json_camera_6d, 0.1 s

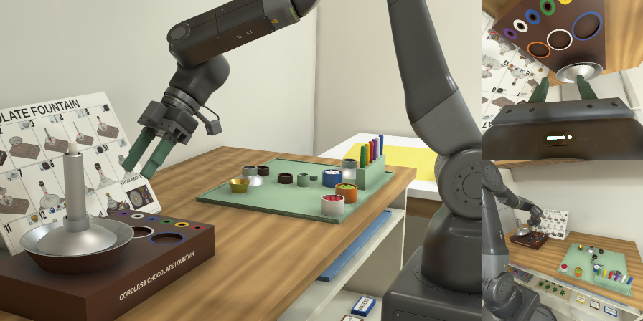R -181 12 1130, -51 83 -21, 62 18 -76, 56. Base. Camera 1296, 0 -97 -23
{"arm": {"position": [-0.181, 0.012, 1.130], "rotation": [0.598, 0.522, 0.609, 0.620, 0.182, -0.764], "gripper": 0.056}, "base": [0.000, 0.000, 0.000]}

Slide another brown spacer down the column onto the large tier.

{"arm": {"position": [-0.156, 0.004, 1.187], "rotation": [0.619, 0.519, 0.590, 0.589, 0.190, -0.785], "gripper": 0.056}, "base": [0.000, 0.000, 0.000]}
